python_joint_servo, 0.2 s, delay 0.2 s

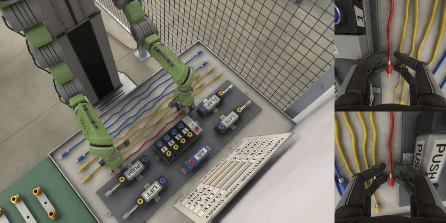R joints 10 21 5 84 51 -132 40, 562 -268 17, 10 2 -99, 99 -1 10, 16, tips 18 -16 147, 18 16 146, -18 16 146, -18 -16 146. L joints -8 2 43 58 41 -119 49, 561 125 18, 12 -4 -99, -99 0 -12, 13, tips 18 15 146, 18 -14 146, -18 -16 147, -18 16 146. Torso joints 752. Base. Camera 881 -294 1159, -29 28 -91, 67 74 1
right.servo_j([0.166, 0.370, 0.081, 1.468, 0.883, -2.302, 0.695])
right.gripper.move(0.016)
right.move_thumb(0.018, -0.016, 0.147)
right.move_index(0.018, 0.016, 0.146)
right.move_middle(-0.018, 0.016, 0.146)
right.move_ring(-0.018, -0.016, 0.146)
left.servo_j([-0.140, 0.039, 0.756, 1.016, 0.722, -2.077, 0.849])
left.gripper.move(0.013)
left.move_thumb(0.018, 0.015, 0.146)
left.move_index(0.018, -0.014, 0.146)
left.move_middle(-0.018, -0.016, 0.147)
left.move_ring(-0.018, 0.016, 0.146)
torso.move(0.752)
base.move(0.000, 0.000, 0.000)

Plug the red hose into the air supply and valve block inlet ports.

right.servo_j([0.162, 0.422, 0.085, 1.372, 0.947, -2.409, 0.771])
right.move_thumb(0.018, -0.017, 0.147)
right.move_ring(-0.018, -0.022, 0.148)
left.servo_j([-0.140, 0.147, 0.742, 0.860, 0.790, -2.176, 0.915])
left.gripper.move(0.030)
left.move_thumb(0.018, 0.017, 0.147)
left.move_index(0.018, -0.029, 0.148)
left.move_ring(-0.018, 0.016, 0.147)
